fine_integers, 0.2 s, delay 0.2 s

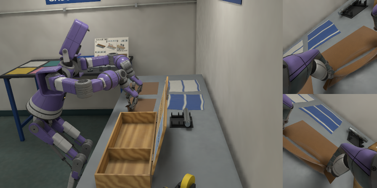R 544 -112 923, -24 0 -97, 97 0 -24, 0, tips 15 44 122, 16 57 125, 3 51 124, -13 48 122. L 552 90 923, -23 0 -97, -97 0 23, 0, tips 13 -41 125, 21 -50 125, 5 -51 126, -12 -47 122. Base. Camera 832 -1695 1628, -12 92 -37, 99 11 -6
54396,-11228,92267,-20923,-20894,2543,0,1490,4432,12190,1649,5672,12548,324,5106,12409,-1258,4845,12153,55161,9038,92306,21048,-20962,-2479,0,1306,-4122,12497,2127,-4957,12542,493,-5056,12613,-1248,-4746,12188,0,0,0

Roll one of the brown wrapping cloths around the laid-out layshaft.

56182,-11251,92166,-20455,-20431,3215,0,1857,6734,10992,1964,3803,11718,426,4473,12099,-1259,4838,12153,57070,9074,92316,20543,-20485,-3237,0,1887,-7538,10804,1880,-2918,11558,502,-4003,12047,-1248,-4740,12188,4,2,0
